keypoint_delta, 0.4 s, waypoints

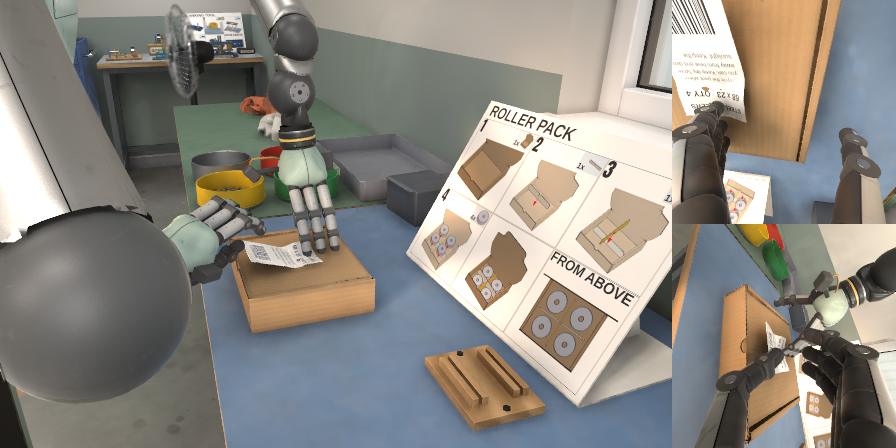R -145 326 713, 46 24 86, 39 -92 5, 21, tips 0 -10 145, 23 31 147, 0 29 147, -23 28 148. L -49 374 854, 9 99 -10, -29 12 95, 126, tips 0 75 145, 23 -74 146, 0 -73 147, -23 -74 147. Base. Camera 1234, 0 39 92, 100 1 0

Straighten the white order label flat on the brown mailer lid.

R516471418500495501496503501t500502499i500500500m500502500r500502499 L500510498500491506495510524t500500500i500518505m500509502r500502500 B500500500
